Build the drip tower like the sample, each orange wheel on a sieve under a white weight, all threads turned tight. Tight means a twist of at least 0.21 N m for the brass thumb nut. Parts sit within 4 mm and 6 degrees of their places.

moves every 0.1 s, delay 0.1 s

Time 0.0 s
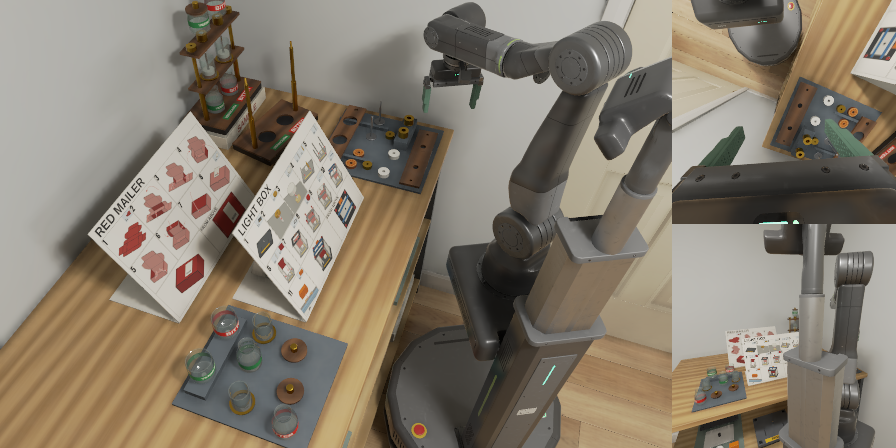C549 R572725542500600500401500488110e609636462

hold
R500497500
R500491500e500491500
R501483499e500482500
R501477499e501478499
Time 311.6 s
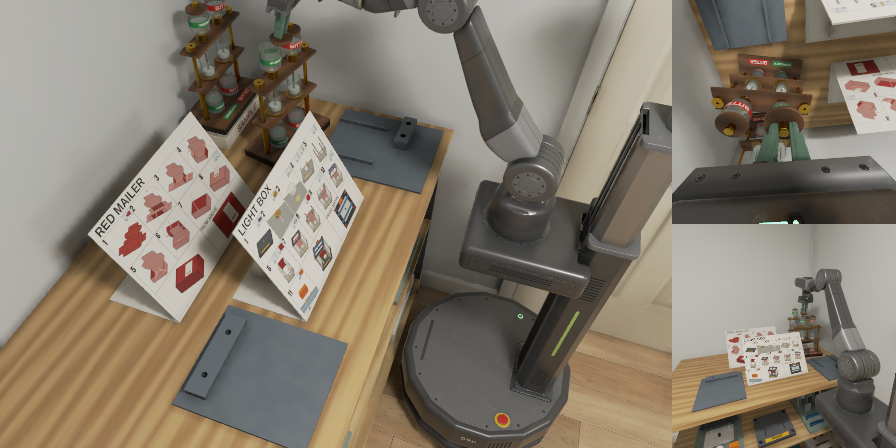C549 R464690571478597509462500407015e554638514

R490510506
R497506501
hold
hold
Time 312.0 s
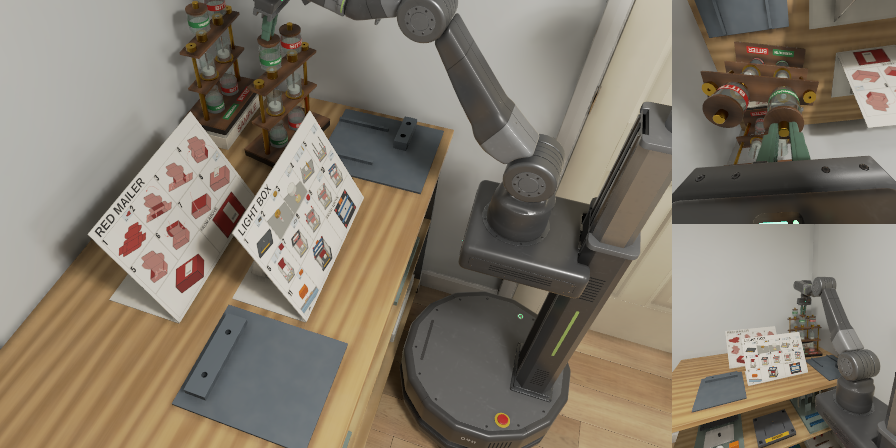C549 R458694575478597509462500407015e547644517

hold
hold
hold
R501499498
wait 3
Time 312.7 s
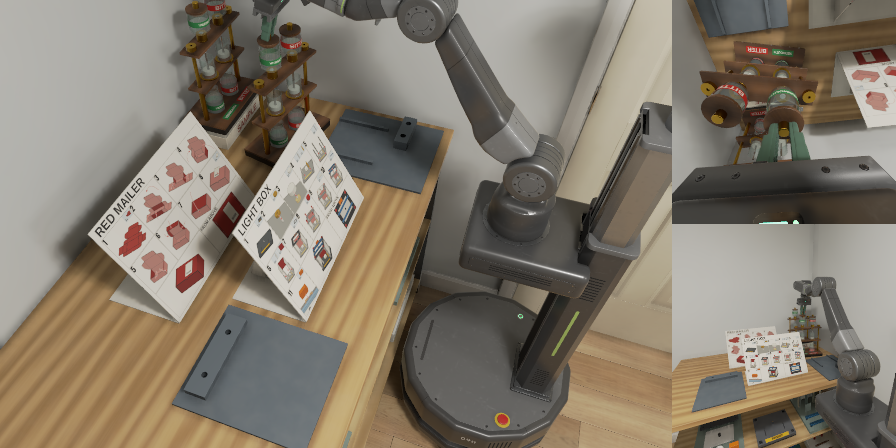C549 R458694575478597509462500407015e547644517

R501501499
R501503499
R501504500
R502504500
R502505499
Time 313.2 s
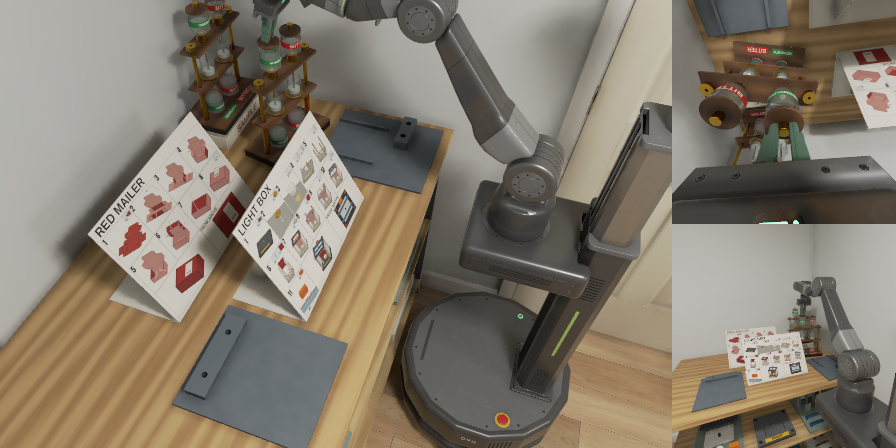C549 R458695575478597509462500407015e547644517

R501505499
R501504499
R501505499
R501503499
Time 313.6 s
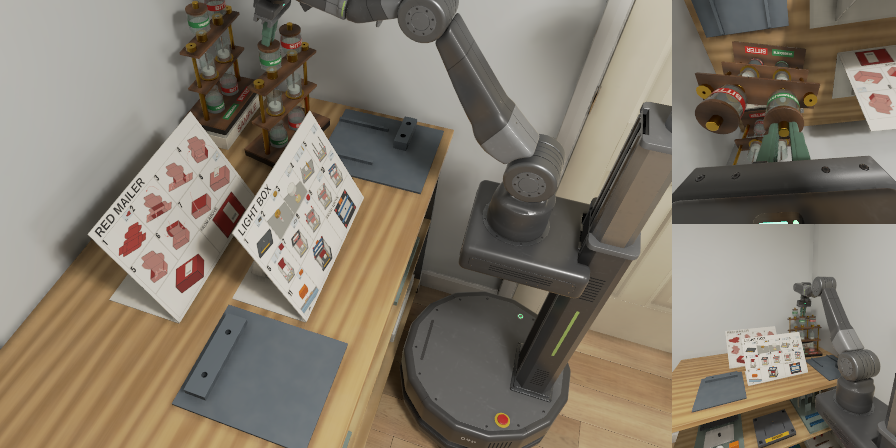C549 R458698575478597509462500407015e547644517

hold
R501499499
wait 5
R501499500500500500510
hold
hold
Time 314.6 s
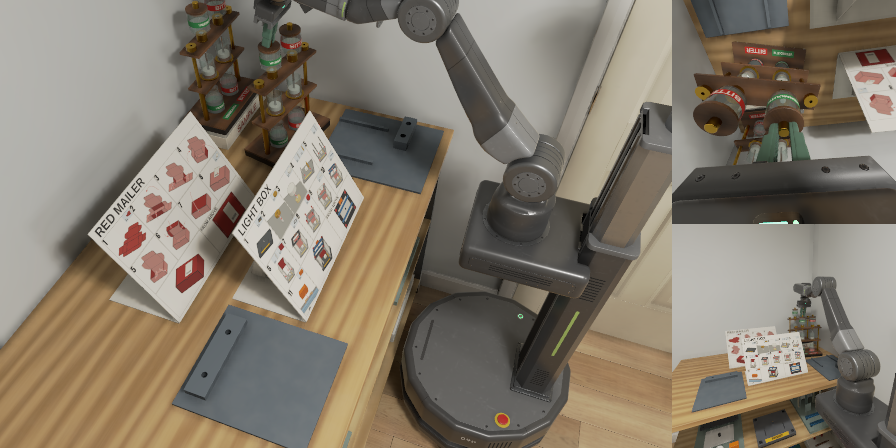C549 R458698575478597509462500407014e547644517

hold
hold
hold
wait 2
R501492499
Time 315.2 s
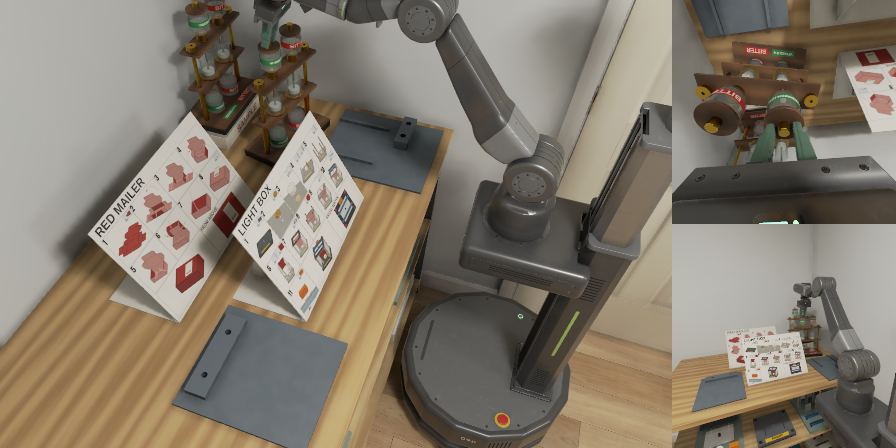C549 R458698575478597509462500407024e547644517

R502483499
R504473497
R509466494
R524466485499500497500
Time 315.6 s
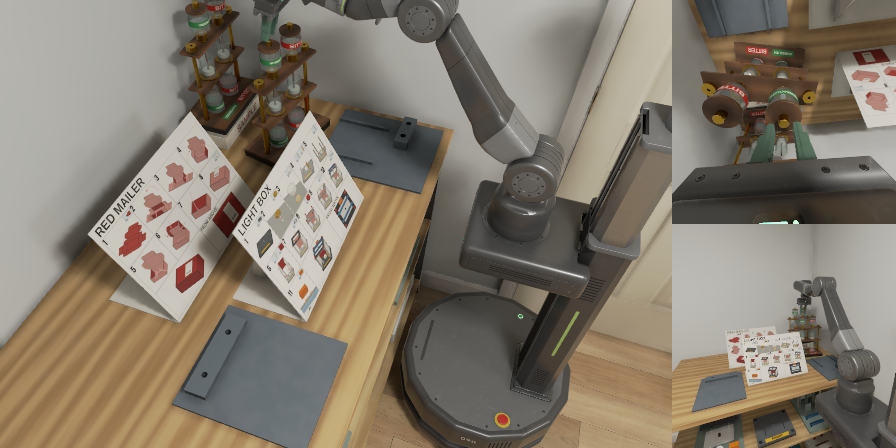C549 R458692575478597509462500407024e548643517

R540472476497500494540
R549484470497500493540
R553496468496500492540
R554505466496500490540
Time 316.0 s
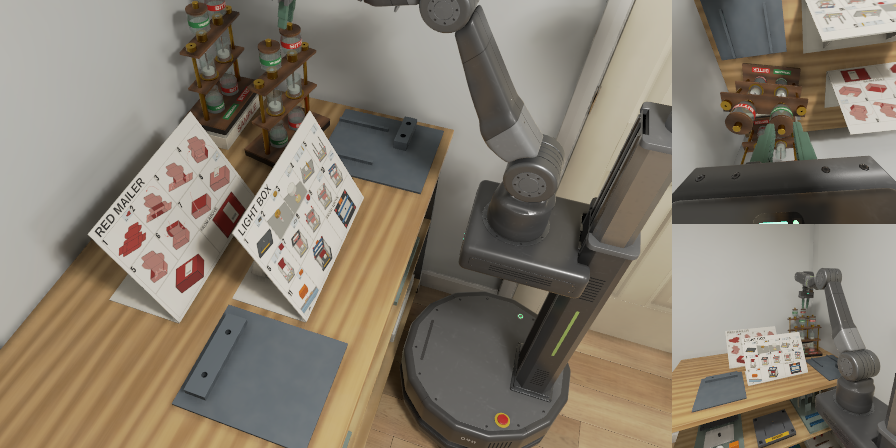C549 R473680566484599506462500408024e559633511

R553509467496500490540
R546511472497500492522
R537512478497500494500
R524513485
